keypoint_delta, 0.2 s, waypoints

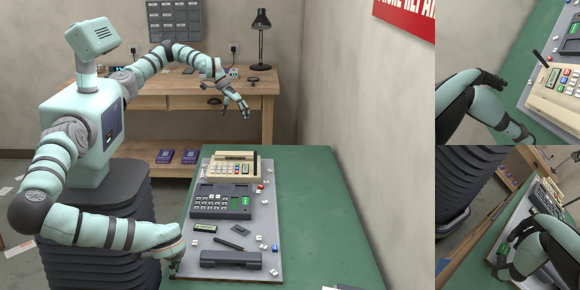R -139 738 784, 0 100 0, 11 0 99, 15, tips 14 20 91, 14 59 92, 6 37 63. L 47 540 1395, 0 100 0, -86 0 50, 81, tips 13 10 103, 18 -89 104, 3 -90 105. Base. Camera 756, -1 43 90, 100 3 0

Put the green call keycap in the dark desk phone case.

R500500500501500505500500496t500503500i500495500m500500500 L500500500 B500500500
